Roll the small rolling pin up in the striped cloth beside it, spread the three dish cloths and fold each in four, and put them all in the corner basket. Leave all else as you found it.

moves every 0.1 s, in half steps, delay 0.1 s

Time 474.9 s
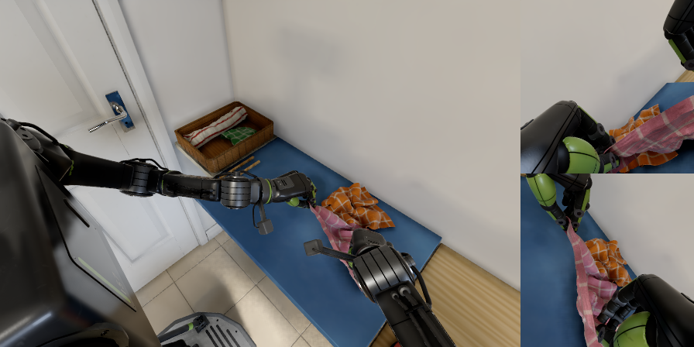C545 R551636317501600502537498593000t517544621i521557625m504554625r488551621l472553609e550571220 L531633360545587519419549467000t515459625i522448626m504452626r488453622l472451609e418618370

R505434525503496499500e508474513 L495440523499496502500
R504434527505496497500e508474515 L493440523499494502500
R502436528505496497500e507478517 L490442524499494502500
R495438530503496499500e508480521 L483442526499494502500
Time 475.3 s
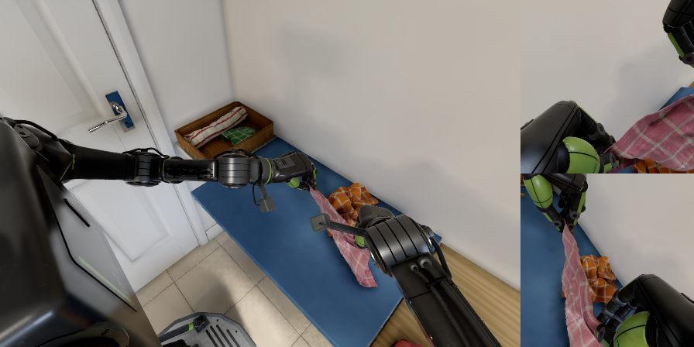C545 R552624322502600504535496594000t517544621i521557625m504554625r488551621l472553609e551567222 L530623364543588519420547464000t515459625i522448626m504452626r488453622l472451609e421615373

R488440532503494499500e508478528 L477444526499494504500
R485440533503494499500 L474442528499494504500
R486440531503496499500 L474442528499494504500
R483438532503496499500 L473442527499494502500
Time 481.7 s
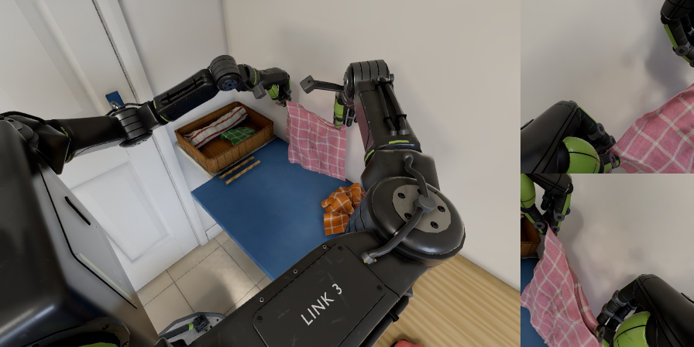C545 R551602394502599511519489598000t517544621i521557625m504554625r488551621l472553609e537560290 L517601428534591524426542447000t515459625i523448626m504452626r488453622l472451609e412596391

R477540480 L475540479
R476542471 L475540473
R474542471 L474540471
R472540470e515516473 L472540470
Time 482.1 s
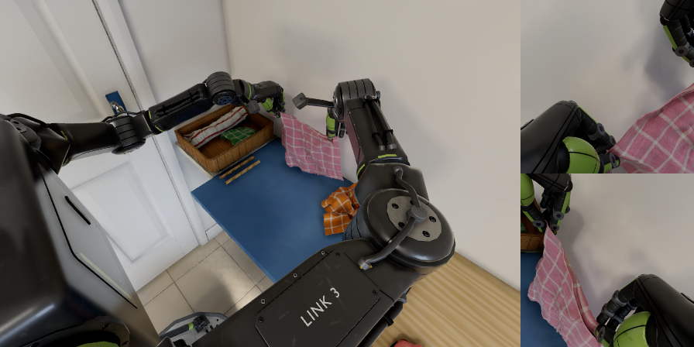C545 R547611392502600510518490598000t517544621i521557625m504554625r488551621l472553609e538565288 L512610426534591525427542446000t515459625i523448626m504452626r488453622l472451609e406600389

R470538469e514512475 L470538469
R468536469 L467536471
R466536468 L468534469
R468536469 L468536469
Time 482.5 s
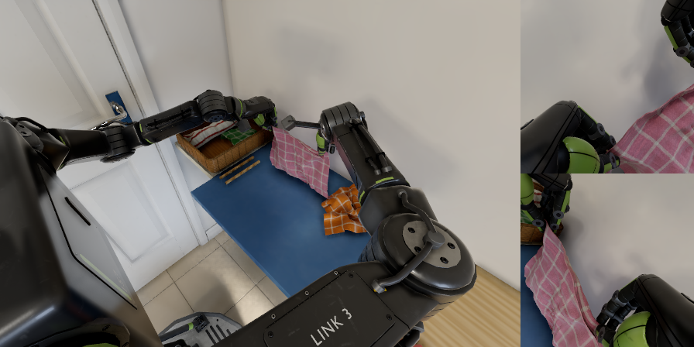C545 R541620387502599510518490598000t517544621i521557625m504554625r488551621l472553609e542568282 L506619420534591525427542446000t515459625i523448626m504452626r488453622l472451609e398605385

R468536469 L468536469
R470534469 L468536469e464510487
R469536467 L468534469
R469536467 L468534469
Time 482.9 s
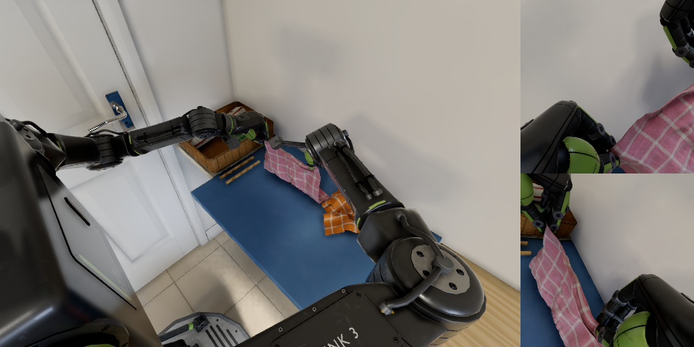C545 R533629380502599510518490598000t517544621i521557625m504554625r488551621l472553609e544574276 L498628413534591525427542446000t515459625i523448626m504452626r488453622l472451609e388609381

R468536469 L470534469
R470534469 L468536469
R468536469e501522484 L466534468
R466534468e500520485 L468534469
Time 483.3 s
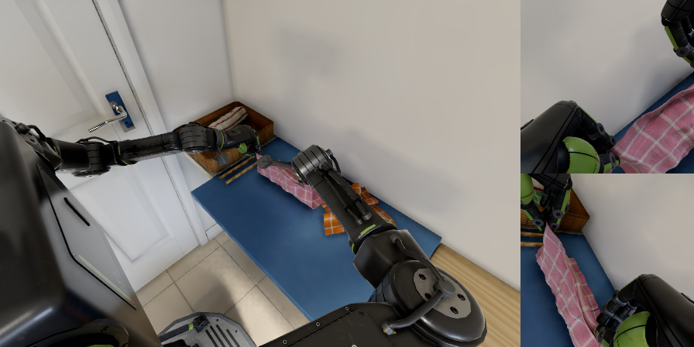C545 R527637373502599510518490598000t517544621i521557625m504554625r488551621l472553609e544579272 L492636407534591525427542446000t515459625i523448626m504452626r488453622l472451609e380612376

R467534466 L468532469
R469534467 L466534468
R468534469 L467534466
R468534469 L468534469
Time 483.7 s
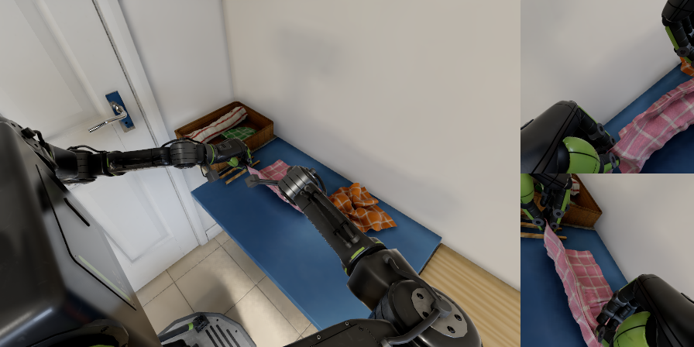C545 R520645367502599510518490598000t517544621i521557625m504554625r488551621l472553609e544585268 L484644400534591525427542446000t515459625i523448626m504452626r488453622l472451609e373614370

R468534469 L468532469
R467532466 L467530466
R465528466 L465528466
R467524466e494520486 L466524468
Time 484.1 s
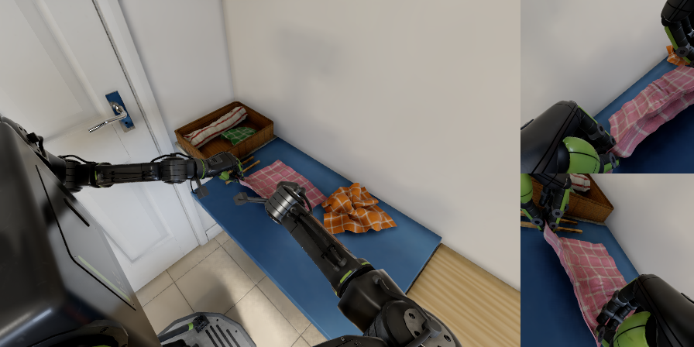C545 R513651361502599510518490598000t517544621i521557625m504554625r488551621l472553609e543590266 L478650395534591525427542446000t515459625i523448626m504452626r488453622l472451609e367615365

R470522469e495516488 L470520469
R476516476 L476516476
R483512482 L483512482
R490504491 L490504491
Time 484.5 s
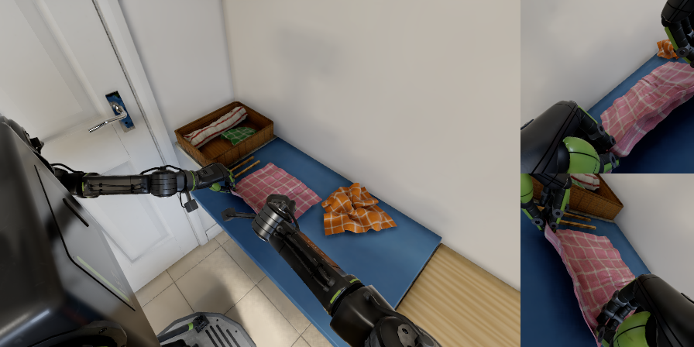C545 R506656355502599510518490598000t517544621i521557625m504554625r488551621l472553609e541595262 L471656388534591525427542446000t515459625i523448626m504452626r488453622l472451609e361615358

L497500495
hold
hold
L499498497
hold
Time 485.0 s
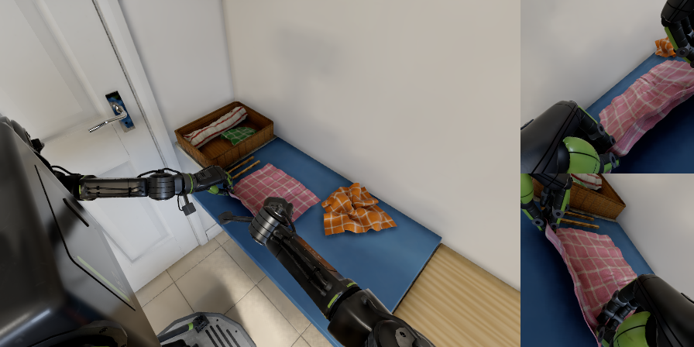C545 R506657354502600510518490598000t517544621i521557625m504554625r488551621l472553609e541595262 L471656388534591525427542446000t515459625i523448626m504452626r488453622l472451609e360615358

R499500497 L499498497501500496500
R499504496497500501500 L499498497504498493500e495502488
R499508496496498501500 L497500495507498492500
R499510496494498500500 L496502492510498488500
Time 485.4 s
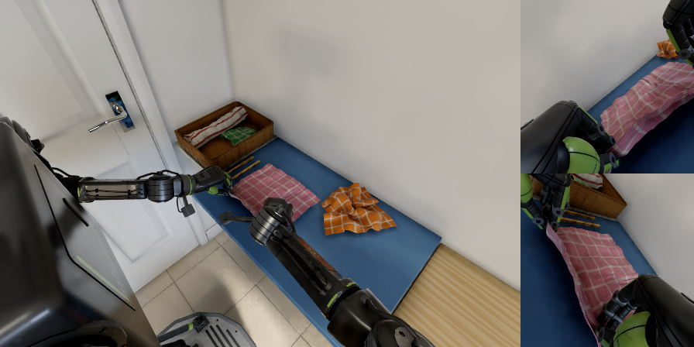C545 R506658354502600508518492598000t517544621i521557625m504554625r488551621l472553609e541595263 L471656387537589528429546447000t515459625i523448626m504452626r488453622l472451609e359616355

R497512495493496502500 L494504494511498485500
R497512495493496502500 L492502491511498485500
R497510495494496500500 L494502492511498485500
R497510495494496500500 L496502494511496487500
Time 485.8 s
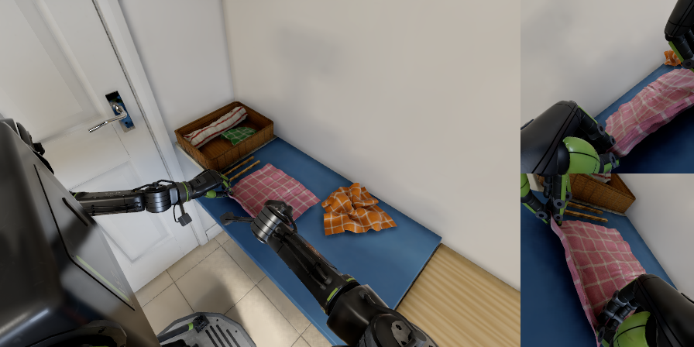C545 R505661353501600503515497599000t517544621i521557625m504554625r488551621l472553609e541594264 L470657386545582534434557450000t515459625i523448626m504452626r488453622l472451609e358619346

R499508497496498501500 L496502494507498490500
R499506497496498501500 L497502495507498492500
R499504496 L497500497
L499498497503500497500
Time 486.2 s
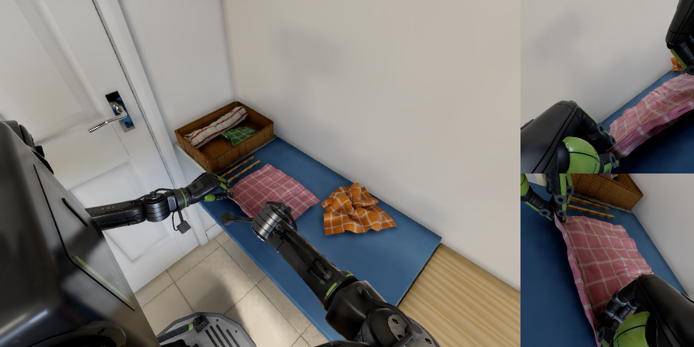C545 R505662353501600500513500599000t517544621i521557625m504554625r488551621l472553609e540594266 L469658386550577540440564452000t515459625i523448626m504452626r488453622l472451609e359624332

L499498497501500498500
hold
hold
Rt500509496i499491497m500498498r499502501l500502500 L498498499t502479491i497512495m500505496r500498500l500498501
R501500492t499495500i500502499m500508500r499510501l499509501 Lt501493496i498501498m500495498r499492500l498492501
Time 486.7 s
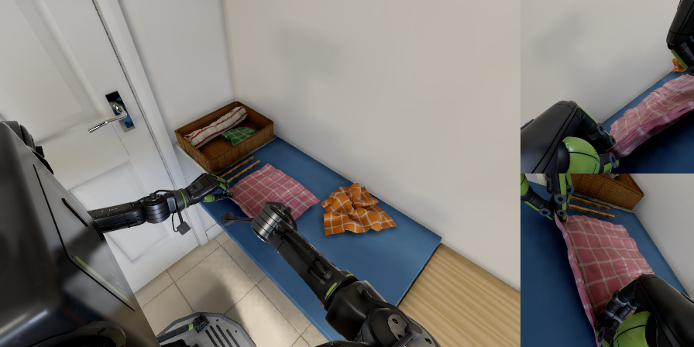C545 R505663353501600500513500599000t517544621i521557625m504554625r488551621l472553609e540594266 L469658386550577540440564452000t515459625i523448626m504452626r488453622l472451609e360624329

R499500489t498479503i500515501m500517501r499521501l499520501 L496496499t500510499i499488500m500484499r499482501l499483501
R499500489t498474503i500519501m500515501r501518500l501518500 L496496499t501517500i500485500m501486500r500485500l500482500
R498498493t499478503i500517501m500515501r501510499l501512500 Lt501519500i500485499m501484500r501486500
R498500493t500489500i500511499m500511500r500508499l501508499 L496498499t500510500i500492499m500492500l501494499
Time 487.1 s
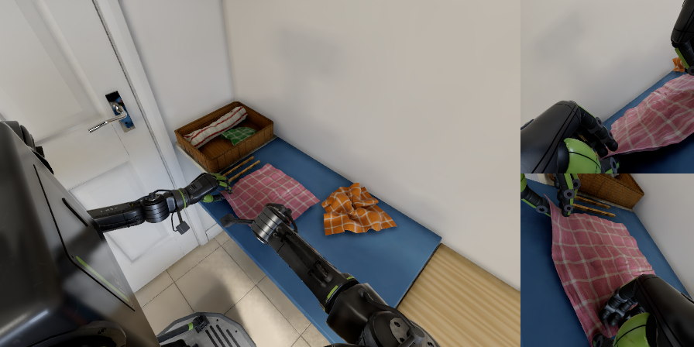C545 R505663351501600500513500599026t515528624i521568626m504568625r487569622l471571610e541594265 L468658386550577540440564452011t515465624i521439626m504439625r487439622l471436610e359624329

R498500493t500496500i500507499m500508500 L496498499i500498499
R499500491t500497500i500501500m500505500 L496498499
R499500491i500498500 Ll500499500
R499500491 L496496499
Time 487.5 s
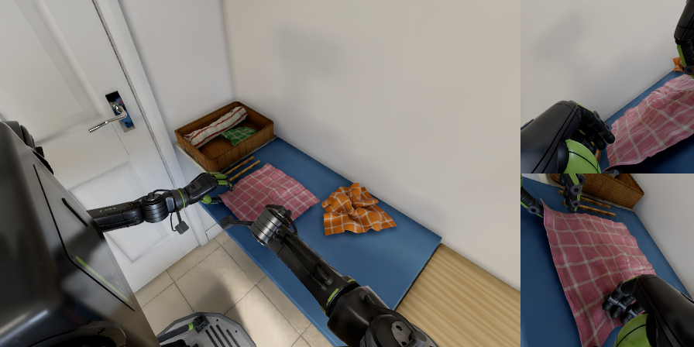C545 R505663350501600500513500599046t515518624i521579625m504578625r487577621l472578609e541594263 L468658386550577540440564452029t515475624i521431625m504431625r488431622l472430609e359624329

R499500491i500498500m499501500
R499500491 L496498499
R498500493t500503500r500496500l500497500 L496498499
R498500493t500508499i500497500m500499500
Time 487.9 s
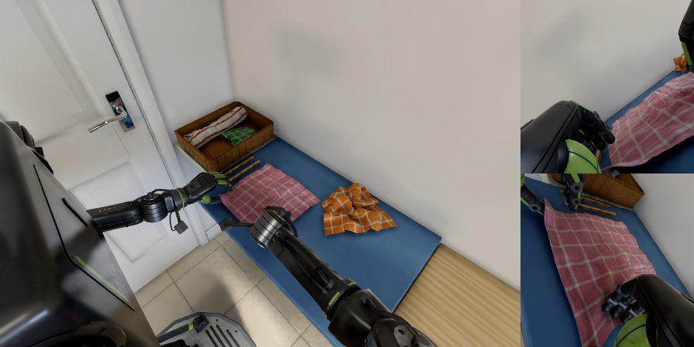C545 R504663349501600500513500599045t515518624i521577625m504578625r487577621l472578609e541594263 L467658386550577540440564452029t515475624i521431625m504431625r488431622l472429609e358624329

R499500491t501510499i500496500m501497500l500497500 L496496499
R499500491t501507499r500498500l500498500
Rt500503500m500497500r500498500l500497500
Rm500498500r500497500l500497500
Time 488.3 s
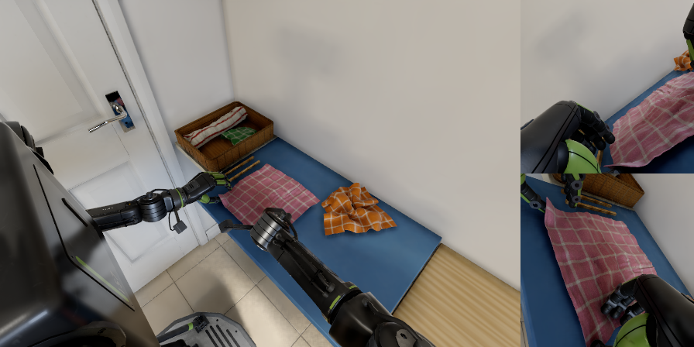C545 R504663348501600500513500599033t516526623i521573625m504576625r487572621l472575609e541595262 L467658386550577540440564452029t515475624i521431625m504431625r488431622l472429609e358623329

Rt500499500l500497500
Rt500498500m500499500r500498500
L498498499t500506500i500493500m500493500r500493500l500493500
Rt500497501r500501500l500501500 L488498505
R499498497t500495501i500501500r500504500l500504500 L476498509
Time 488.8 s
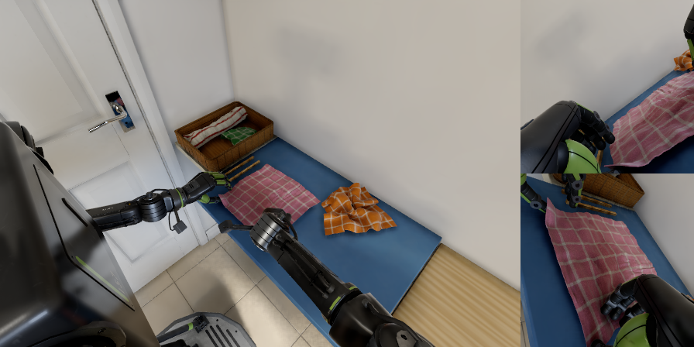C545 R504663348501600500513500599033t515525623i521573625m504574625r487569621l472571609e541595261 L467658387550577540440564452031t515476624i521430625m504430625r488430622l472428609e358623329

R499492497t500494501i500502500m500501501r500506500l500506500 L463496505
R501484498t500494500 L454492498
R502472501500504500500t500496500 L464482493499500504500
R504464501500508500500e508482507 L482468492496500507500
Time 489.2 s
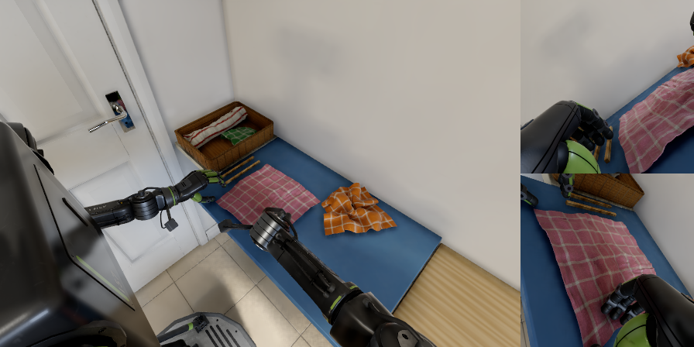C545 R504661348501600499514501599041t515519624i521575625m504575626r487575621l472577609e542594262 L458657388550577540440564452042t515481624i521424625m504425625r488425622l472422609e351618327

R506458506500510500500 L498454493493502510500
R508458507500512500500 L510450495489502513500
R512460510502514501500 L523456501486504517500e504448632
R513468512500514500500 L532466506485506520500
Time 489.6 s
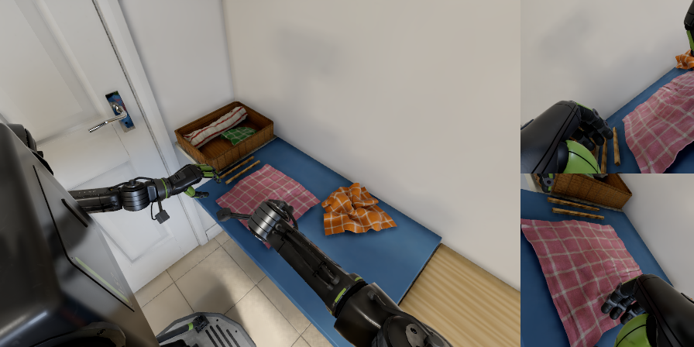C545 R505653349500600499521501598042t515518624i521575625m504575626r487575621l472577609e543591263 L458649386545582535435558450042t515481624i521424625m504425625r488425622l472422609e346611343

R518474516500516500500 L539476515486506523500
R519480519500518500500 L546486519484506524500
R521482519500518500500 L552490521484508524500
R521482519500516500500 L552488521484508524500
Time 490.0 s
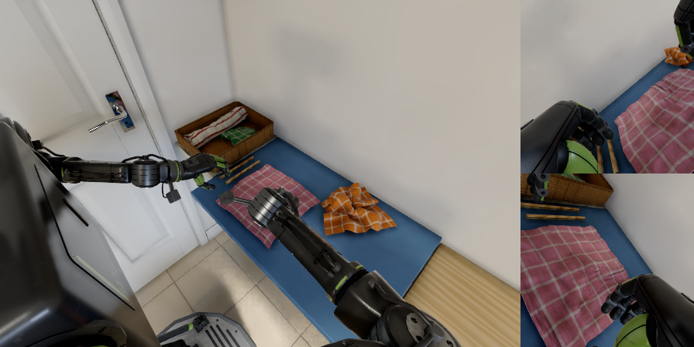C545 R509648353500600499534501594042t515518624i521575625m504575626r487575621l472577609e543589267 L467644390531593522424538447042t515481624i521424625m504425625r488424622l472422609e359604371

R521484521500516500500 L552490521484508522500
R522488522502518501500 L552494521485508520500
R524496524500518500500e493496523 L551502525488508519500
R525504527500518500500e490496526 L548508526489508520500
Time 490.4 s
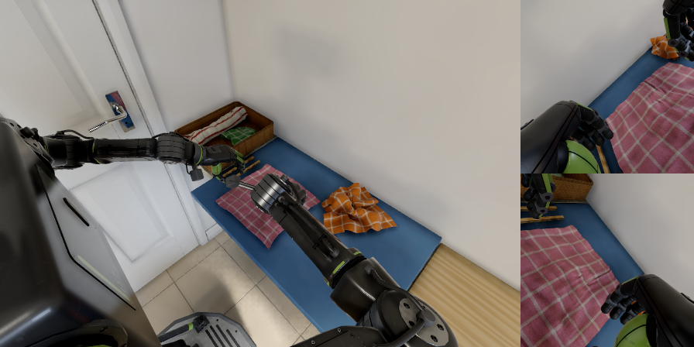C545 R514645359500600500546501589042t515518624i521575625m504575626r487575621l472577609e541588271 L478644395516598510417519448042t515481624i521424625m504425625r488424622l472422609e375604381

R525504527500518500500 L543512522490506518500
R522504522501516498500 L538510520491506514500
R518504516501512498500 L531510516493504510500
R513502512500508500500 L522504511496504507500
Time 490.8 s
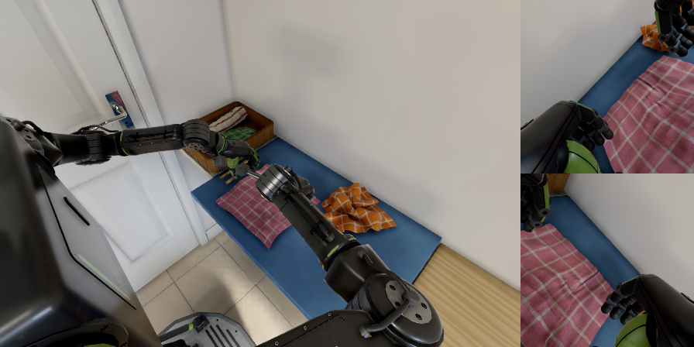C545 R519647364500600499556501583042t515518624i521575625m504575626r487575621l472577609e539589275 L486647400503600502413504452042t515481624i521424625m504425625r488424622l472422609e388605384

R506500506502504501500 L511502504499502504500
L504498501
L501498496500500500500
hold
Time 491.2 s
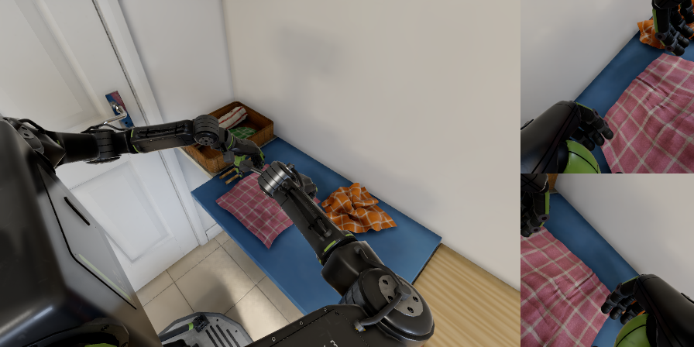C545 R521647366500600500558501581042t515518624i521575625m504575626r487575621l472577609e538589276 L488648401501600501412501453042t515481624i521424625m504425625r488424622l472422609e390605385

Rt500502500m500499499r500499500 L499498497r500501500l500501500
R499506497500502500500t500501500i500499500 L497506497t500495500i500502500m500501500
R496516499500504500500m500499500 L495514496500498500500t500500501i500499500m500499500
R492528498500504500500 L495524496t500495500i500502500m500501500
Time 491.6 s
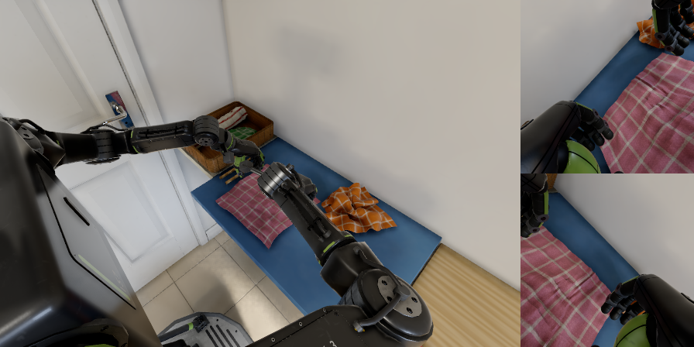C545 R520649366500600499559501580040t515519624i521574625m504574625r487575621l472577609e537590276 L488649401501600500412501452039t515479624i521425625m504425625r488425622l472423609e390606384

R490536497500506500500 L493530496500496500500t500502500i500500501
R492538498500506500500 L493534496
R490536497500506500500 L494534494
R495528496 L493526496502498501500
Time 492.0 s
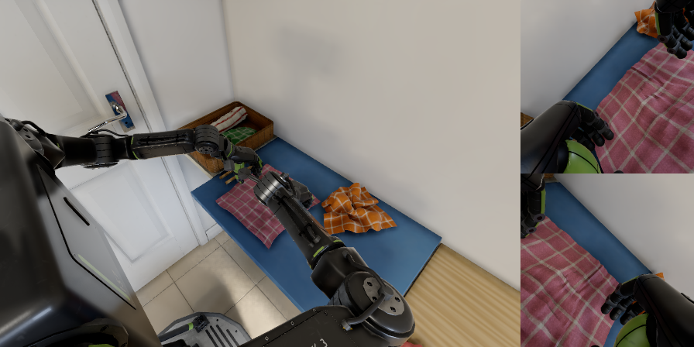C545 R519657366500600499563501578040t515519624i521574625m504574625r487575621l472577609e534595277 L487657401501600500413501451040t515481624i521425626m504426625r488425622l472423609e389608382

R495518496500504500500 L495516496
R499508497 L499506496
hold
hold
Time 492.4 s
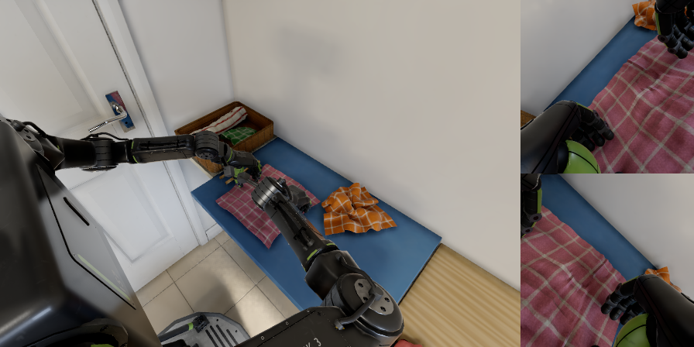C545 R518660366500600499564501577040t515519624i521574625m504574625r487575621l472577609e533597278 L486659400500600501413501450041t515481624i521425626m504426625r488425622l472423609e389609381

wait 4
L501496498
hold
hold
hold
R499504497 L499504497
R499510497e499500504 L499510497
R499514497 L499514497
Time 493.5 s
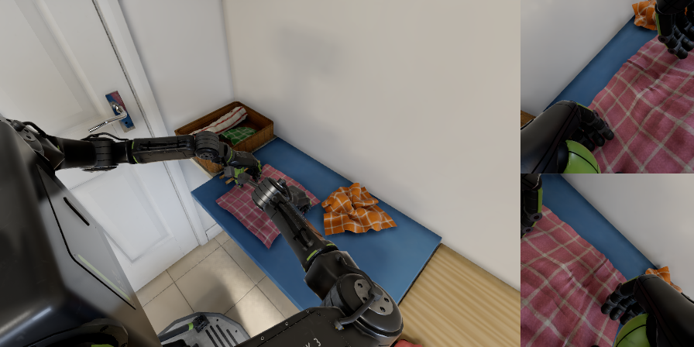C545 R518662366500600499564501577040t515519624i521574625m504574625r487575621l472577609e533597278 L486660401500600501413501450041t515481624i521425626m504426625r488425622l472423609e389609381

R501512498 L501514498
R501508498 L501508498
L499506497500498500500
hold
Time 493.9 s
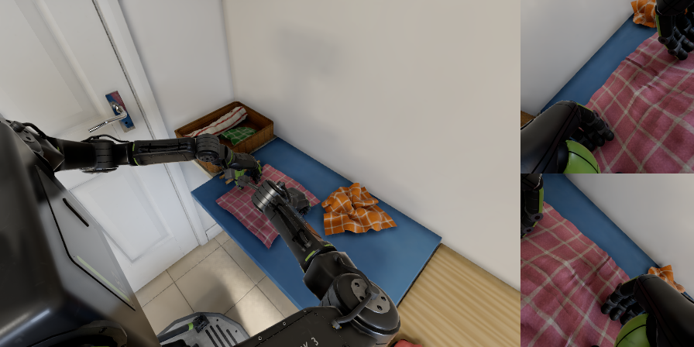C545 R518663366500600499564501577040t515519624i521574625m504574625r487575621l472577609e532597278 L486662401501600501414501450040t515481624i521426626m504426625r488425622l472423609e389610380

Rm500501500
Rt500505500i500496500m500496500r500495500l500495500 Lt501495500i500506499m500504500r500505500l500505500
Li500506500
Ri500496500m500496500r500495500l501495500 Lm500504501r500505500l500505500
Rt500504500i500496500m500496500r500495500l501495500 Lt500496500i500505500m500504500r500505500l500505500
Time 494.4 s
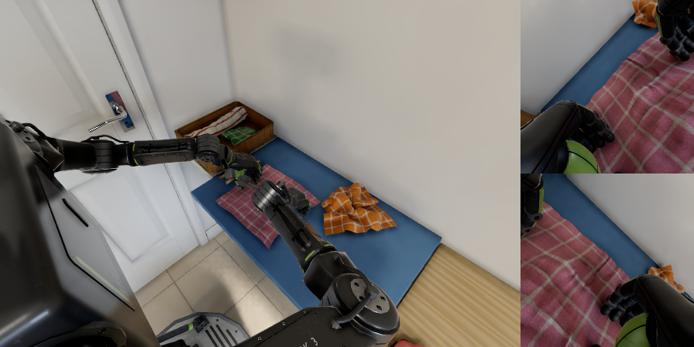C545 R518663366500600499564501577034t515522624i521571625m504570625r487570621l472573609e532597278 L486662401501600501414501449034t515479624i521431625m504429625r488430622l473427609e389610380

Rt500504500i500496500m500496500r500495500l500495500 Lt500496500i500506500m500505500r500505500l500505500
Rt500504500i500496500m500496500r500495500l500495500 Lt500496500i500506500m500505500r500505500l500505500
Rt500505500i500496500m500496500r500495500l500495500 Lt500501500i500505500m500505500r500505500l500505500
Rt500505500i500496500m500496500r500495500l500495500 L497506497i500506500m500505500r500505500l500505500
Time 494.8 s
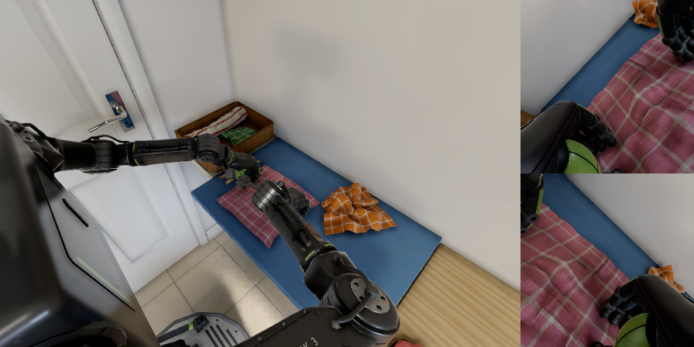C545 R518663366500600499564501577027t515524624i521566625m504566625r487564621l472567609e532597278 L487662401501600501414501449025t515476624i521437626m504434625r488436622l473433609e389610380

Rt500505500i500496500m500496500r500495500l500495500 Li500506500m500505500r500505500l500505500
Rt500505500i500496500m500496500r500495500l500495500 Li500506500m500505500r500505500l500505500
Rt500506500i500495500m500496500r500495500l500495500 Li500506500m500505500r500505500l500505500
Rt500506500i500495500m500496500r500495500l500495500 Li500506500m500505500r500505500l500505500
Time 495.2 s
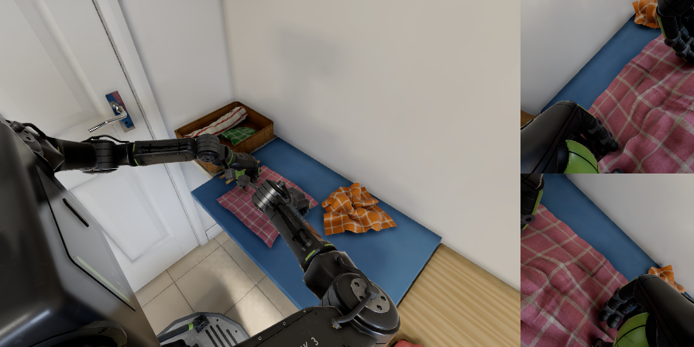C545 R518663366500600499564501577019t515528625i521562625m504562625r487559621l472562609e532597278 L487662401501600501414502449021t515477624i521443626m504440625r488441622l473439609e389610380

Rt500506500i500495500m500496500r500495500l500494500 Li500506499m500505500r500506500l500505500
Rt501506500i500495500m500496500r500495500l500494500 Li500506498m500505500r500506500l500505500
Rt501506500i500495500m500496500r500495500l500494500 Li500505499m500505500r500506500l500505500
Rt501507500i500495500m500496500r500495500l501494500 Lm500505500r500505500l500505500
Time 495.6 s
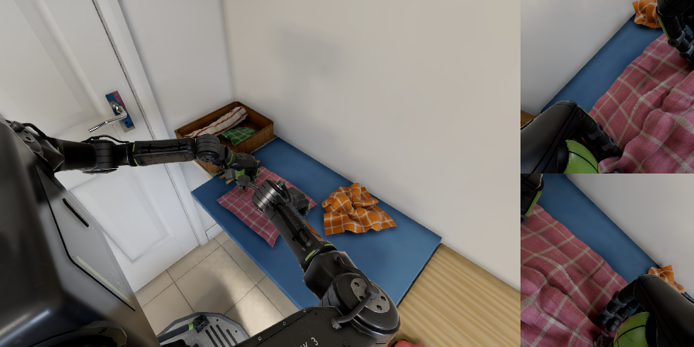C545 R518663366500600499564501577006t514535625i521555626m504556625r487552622l472554609e532597278 L487662401501600501414501449013t515477624i521451625m504447625r488449622l472446609e389610380

Rt500507499i500494499m500496500r500496500 Lm500505500l500504500
Rt500507499i500494499m500495500 Lt500494500i499500500m500500499l500503500
Rt500503499i500494499m500495500 Lt501485498i499504498m500501499
Rm500494500 Lt502477495i499509496m501503498
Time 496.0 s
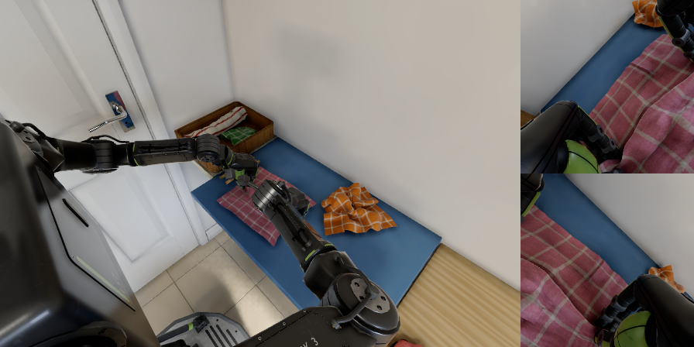C545 R518663366500600499564501577000t515537625i521552626m504552626r487547622l473549609e532597278 L486662401501600501414501449009t515476624i520452625m504451624r488453622l472451609e389610380

Rt501509498m500498499 Lt502477493i499511495m501506498
Rt502519494i499492497m500497497
Rt503527490i499488495m501495496 Lt502482494i500511495m500505498
Rt503528489i498486494 Lt502482494m500505498
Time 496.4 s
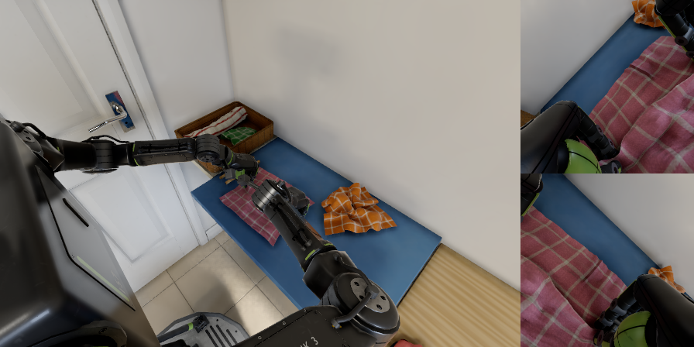C545 R518663366500600499564501577000t514537626i521551626m503551625r487547622l473549609e532597278 L486662401501600501414501449000t515467623i518453624m505453624r488453622l472451609e389610380

hold
Lt502481494m500506498
hold
Rm500493497
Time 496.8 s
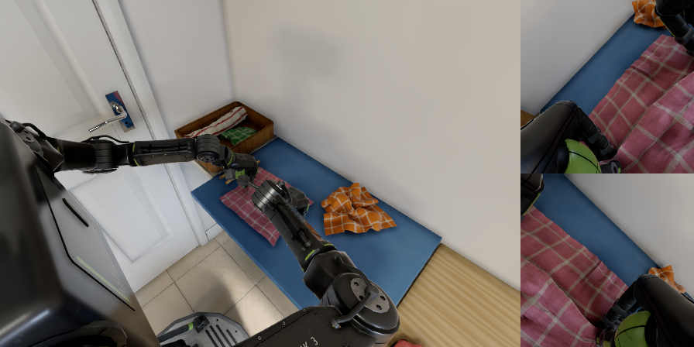C545 R518663366500600499564501577000t512538625i517552626m504551625r487547622l473549609e532597278 L487662401501600501414501449000t515467623i517453624m504454624r488453622l472451609e389610380

hold
Lt502480493
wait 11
R502498494 L498498499
R504490495 L498490499
R503478497 L498480499
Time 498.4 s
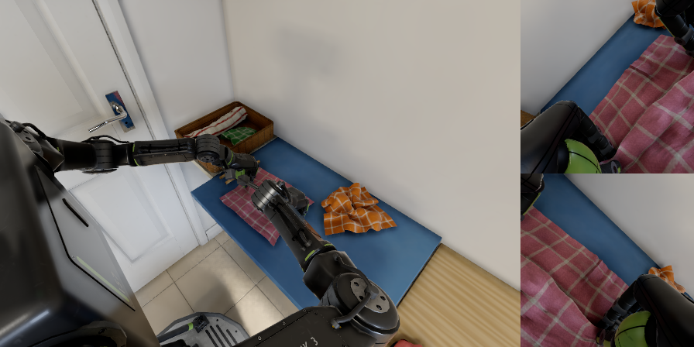C545 R518663366500600499564501577000t512538625i517552626m504551626r487547622l473549609e532597278 L487662401501600501414501449000t515467623i517453624m503454625r488453622l472451609e389610380

R503470499 L500470500e500484513
R501466498 L500466500
R501466498 L500466500
R503468497 L500468500
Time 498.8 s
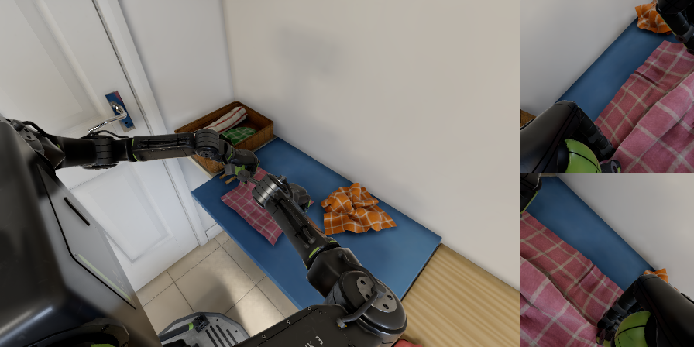C545 R518657366500600499564501577000t512539625i517552626m503551626r487547622l473549609e534594278 L487656401501600501414501449000t515467623i517453624m503454625r488453622l472451609e389607383

R503470499 L501470503
R503474499 L502476501
R501482498 L501482498
R501490496
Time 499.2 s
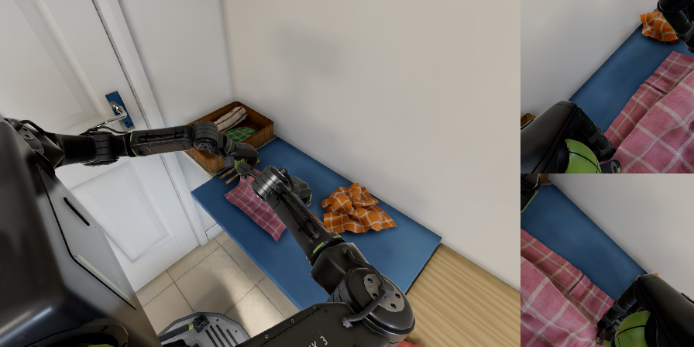C545 R519651366500600499564501577000t512539625i517552626m503551626r487547622l473549609e535592278 L487651402501600501414501449000t515467623i517453624m503454625r488453622l472451609e389606384

hold
hold
hold
R503486499503500497500e506490502 L504486501501500496500
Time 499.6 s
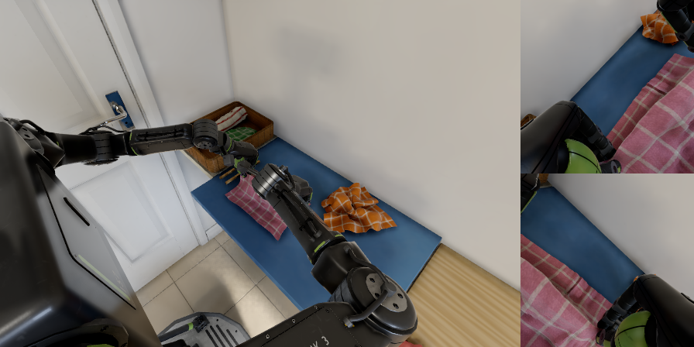C545 R519651366500600499564501577000t512539625i517552626m503551626r487547622l473549609e535592278 L487650401501600501414501449000t515467623i517453624m503454625r488453622l472451609e389606384

R506474500506500494500 L507472504504500495500
R511460504509500492500 L509458505507500492500
R513452504511500491500 L511450506508498488500
R513448504514500490500 L512448508506498487500
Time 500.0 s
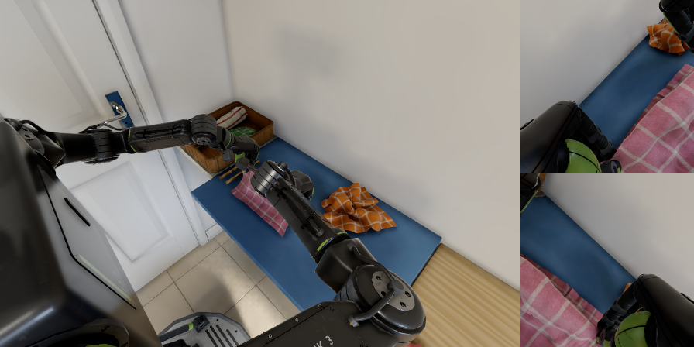C545 R521643368505600505564493577000t512538625i517552626m503551626r487547622l473549609e538589277 L489643403507600505414508449000t515467623i517453624m503454625r488453622l472451609e389605385

R515448507514500490500 L512450508508498488500
R520458511514500488500 L518458510509498484500
R525470512517498487500 L523470514512498481500
R530484518520498483500e504496493 L529484520513498479500
